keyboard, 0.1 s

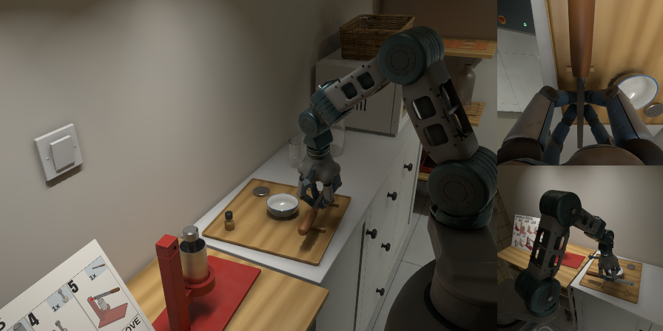R 168 658 1043, 7 98 16, -34 -13 93, 15, tips 0 -16 157, 18 0 157, 0 18 156, -16 0 156. Camera 740, -2 46 89, 100 4 0

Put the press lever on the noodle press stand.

> a4 r4 s4 q3 j1 x14
